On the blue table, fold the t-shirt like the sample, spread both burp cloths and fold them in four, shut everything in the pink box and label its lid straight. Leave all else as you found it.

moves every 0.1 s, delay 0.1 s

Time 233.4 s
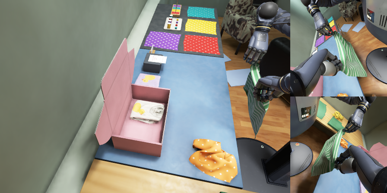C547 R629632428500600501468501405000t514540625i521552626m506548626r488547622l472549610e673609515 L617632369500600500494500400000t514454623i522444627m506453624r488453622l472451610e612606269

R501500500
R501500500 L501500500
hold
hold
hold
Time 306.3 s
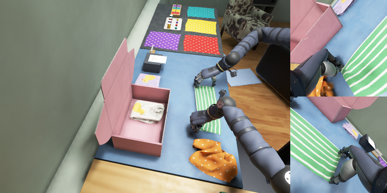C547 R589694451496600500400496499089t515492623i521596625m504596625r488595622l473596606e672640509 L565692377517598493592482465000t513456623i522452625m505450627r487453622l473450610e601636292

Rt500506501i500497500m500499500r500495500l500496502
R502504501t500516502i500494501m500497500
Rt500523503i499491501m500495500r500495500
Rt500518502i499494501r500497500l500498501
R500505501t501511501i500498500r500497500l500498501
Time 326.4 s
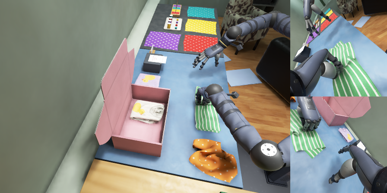C547 R595671471500600500403500476096t515493625i521601625m504636616r485632610l467614594e688621517 L581691415500600502487502401000t515462623i522451625m507453625r487453621l472451609e596638314

hold
hold
hold
Lt504469484i497520490m497508495r500498501l500498501
Lt502487494i499503497m497495499r499488502l498492501
Lt500511500i500484501m499482501r499476502l499476501
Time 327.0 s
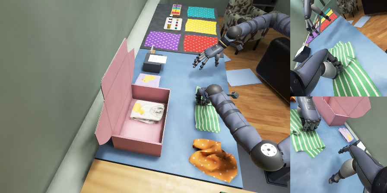C547 R595671471500600500403500476096t515493625i521601625m504636616r485632610l467614594e688621517 L581691415500600502487502401000t515461623i521451625m503453624r487452622l472450610e596638314

Lt500522502i500477501m500472502r500476501l500474500
Lt500526502i499474500m501478501r501486499l502482499
Lt500514501i499485499m500487500r501491498l502492499
Lt500504500i500495499l501497499
Lm500499500
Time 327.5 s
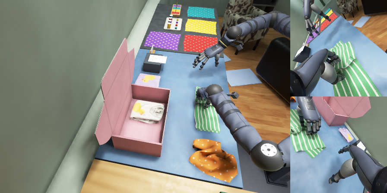C547 R595671471500600500403500476096t515493625i521601625m504636616r485632610l467614594e688621517 L582691415500600502487502401045t515484624i521423625m504424625r487425622l473423610e596638314

Lt500499500
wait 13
R497501496500502500500 L500490500
R494502493500504500500 L500479499
R493503492500504500500 L500475498
R494503494500504500500 L500477499
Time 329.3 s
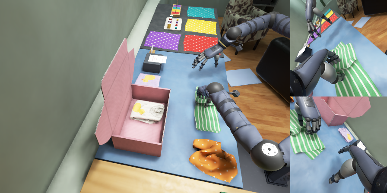C547 R593672470500600500402500479096t515493625i521601625m504636616r485632610l467614594e686622516 L582687415500600502487502401044t515483624i521423625m504424625r487423621l473422609e595636313

R496502496 L500486500
L500495500
hold
hold
R498501496500501500500t500507500i500491500m500462509r503467512l505484511 L496497491499493500500t500495500i500505500m500505500r500505500l500505500
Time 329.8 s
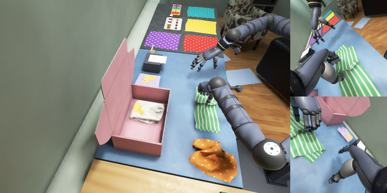C547 R592673468500600500402500482096t515493625i521601625m504636616r485632610l467614594e684624516 L582680414500600502487502401044t515483624i521423625m504424625r487423621l473422609e594633313

R495503492500503500500t500510500i500488500m500458509r503463512l505481512 L493494483499485500500
R493504490500504500500t500509500i500489500 L491494480500482500500t500495500i500505500m500505500r500505500l500505500
R493503490500504500500t500508500i500489500m500488501r500486501 L491495480500483500500t500496500i500505500m500505500r500505500l500505500e503493478
R493503492500504500500t500506499i500488500m500488500r500489500l501494503 L492496481499483500500t500496500i500504500e503492480
R493503492500504500500t500505499i500489500m500488500r500489500l501486503 L492496482499482500500t500498500i500501500m500501500
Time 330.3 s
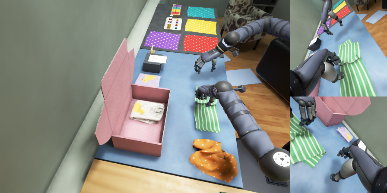C547 R589674464500600500401500488067t515506625i521584626m504593626r487592622l472596606e679627514 L578678405500600501514501401030t515476624i521431625m504431625r487430621l473429609e595631304

R494504492500503500500t500506500i500488500m500488500r500489500l500482502 L492497483500482500500t501486497i499507499m500504499
R494504491500503500500t500509500i500489500m500488500r500488500 L492498483500483500500t500497500i500502500m500502500
R494503491500504500500t500511500i500494500m500488500r500488500l500490500 L493499483499483500500t501489497i500507499m500504499
R494503492500504500500t500510500i500497500m500489500r500489500l500495500 L493499484499483500500t499506501i500497500m500498500
R494503492500503500500t500509500m500495500r500494500l500495500 L493500485500483500500
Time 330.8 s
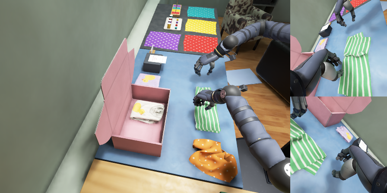C547 R585676459500600500400500495037t515519624i521568626m504573625r488573622l472574609e673631512 L573677396500600500546500411015t516466623i521437625m504435625r487432621l473430609e598630296

R494503492500503500500t500503500m500496500r500496500l500497500 L492501485500482500500i500496501
R494503492500504500500t500504500 L493502485499482500500t500503501
R494503492500504500500t500505499i500497499m500497499 L493502485499483500500
R494503492500503500500t500502500i500500499m500499500 L494503486500483500500
R494503492500503500500i500501500 L494504486500483500500e502501496
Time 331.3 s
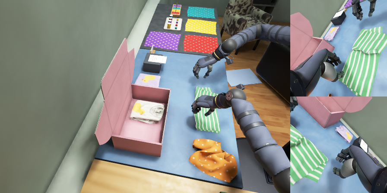C547 R582678455500600499400500502024t515527624i521566625m504567625r488568622l472570609e668635509 L569677388500600500572500431026t515474624i521433626m504432625r487432621l473430609e600631291

R494503493500504500500m500501500 L494505487500483500500
R494503492500504500500 L493505487500482500500
R494502493500503500500 L494506487500482500500
R495502493500503500500 L495506489499484500500
R497501496 L497504494499490500500
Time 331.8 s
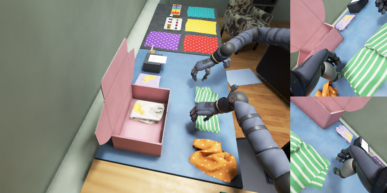C547 R579680451500600499400501508026t515526625i521568625m504567625r488568622l472570609e662638506 L566680381500600500591500458026t515474625i521433626m504432625r487432621l473430609e602633290

hold
L500500500
hold
hold
R501505497500503501500 L499504500
R501510495501506501500 L498509500
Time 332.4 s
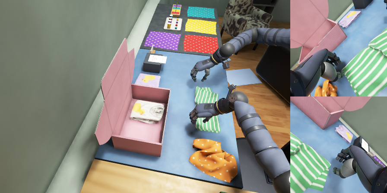C547 R578680450501600499400501509026t515526625i521568625m504567625r488568622l472570609e661639505 L566681380500600500593500464026t515474625i521433626m504432625r487432621l473430609e602634290

R501512493501506500500 L499511500500499501500
R500512493500506500500 L499511500
R501512494500507501500 L499511501
R501511494500507501500 L498510501501499500500
R501511494500506501500e496506494 L498510501
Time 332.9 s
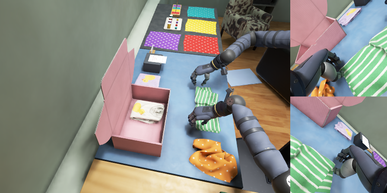C547 R578686447499600500402499521026t515526625i521568625m504567625r488568622l472570609e659644501 L565686380499600500593501464026t515474625i521433626m504432625r487432621l473430609e603637291

R501511494500506501500e495506493 L498511500500499501500
R501511493501507500500e494508492 L498511500500499501500
R501511494501506500500 L499510500
R500507496500504501500 L499506500
hold
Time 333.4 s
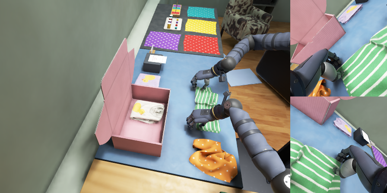C547 R579692444498600501405498532026t515526625i521568625m504567625r488568622l472570609e656648497 L564692380499600500594501466026t515474625i521433626m504432625r487432621l473430609e604640292

R500500500500500500500
hold
hold
R500501500
L500501500
R501502500 L500502500
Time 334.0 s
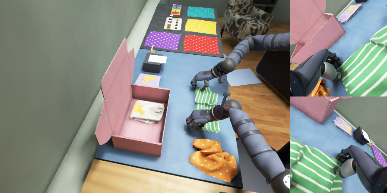C547 R579693444498600501406498533026t515526625i521568625m504567625r488568622l472570609e656649497 L563693380499600500594502466026t515474625i521433626m504432625r487432621l473430609e604640292

R500502500
R500502500
R500502500 L500502500
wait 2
R500503500t500505500i500495500m500496500r500494500l500495500 Lt500495500i500506500m500504500r500505500l500505500
R498503501 L501502500
Rt500505500i500495500m500496500r500494500l500495500 L501502499t500494500i500506500m500504500r500505500l500505500
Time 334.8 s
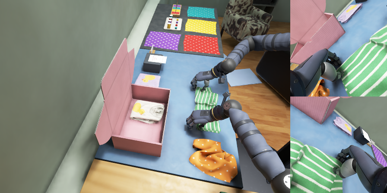C547 R579693444498600501406498533025t515527624i521567625m504567625r488566622l472569609e656649497 L564693380499600500594501466024t515473625i521434626m504433625r487433621l473431609e604640292

R497503502t500505500i500495500m500495500r500494500l500495500 Lt501495500i500506500m500505500r500505500l500505500
R496503502t500505500i500495500r500494500l500495500 L500502499t501495500i500506500r500505500l500505500
R496503502t500506500i500495500m500495500r500494499l500494500 Lt500495500i500506500m500505500r500505500l500505500
R497503501t500506500i500494500m500495500r500494499l500494500 L500502500t500494499i500507499m500505500r500505500l500505500
R497504501t500507499i500494500m500495500r500494500l500494500 L501502500t500494499i500507499m500505500r500505500l500505500
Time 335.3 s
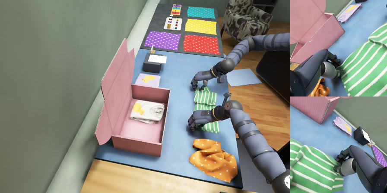C547 R578693444498600501406498533012t515532625i521559626m504560625r488556622l472560609e656649497 L564693380499600500594502466009t515466625i521444626m504440625r487441621l472440609e604641291

R496504502t501508499i500493500m500495500l501494500 L501503500t500495500i500506499m500505500r500505500l500505500
R496503502t501503499i500493499m500494500r500495500l501494500 Lt501496500i500505499m500505500r500505500l500505500
Ri500493498m500495500l501494500 L500503499t501494500i500505499m500505500r500505500l500505500
Rm500494499 Lt501499499i500502499m500506499r500505500l500505500
Rt501504499i499497499m500499499 Lm500507499r500504500
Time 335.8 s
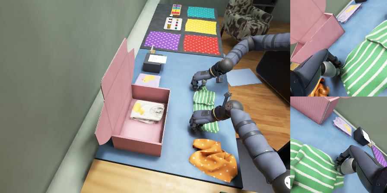C547 R576693445498600501406498533002t514535625i522551626m504552626r487548622l472551610e655649496 L565693380498600501594502466001t515463625i522448626m504446626r487449622l472448609e604641291

R500504501t502519494i498491496m500496497 Lt501487496i499507498m500504498
Rt504532486i498484492m501493495 Lt503471490i498513495m501506496
Rt506541479i498478489m501490494 L500504500t505458480i497520490m501510493
Lt506458477i498523488
Rt506538479 Lt506458477m502512493
